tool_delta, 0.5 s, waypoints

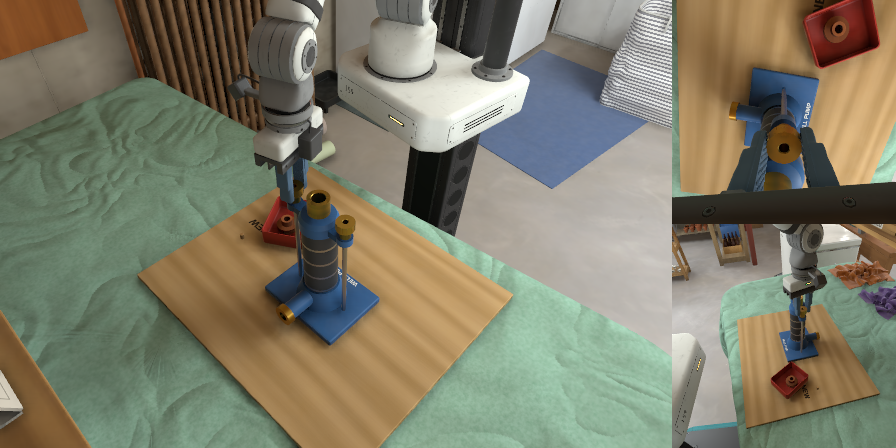R -65 505 582, 0 100 0, 49 0 87, 28. Camera 1538, 0 71 70, 100 0 0

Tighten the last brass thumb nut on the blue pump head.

R499500500500500618472
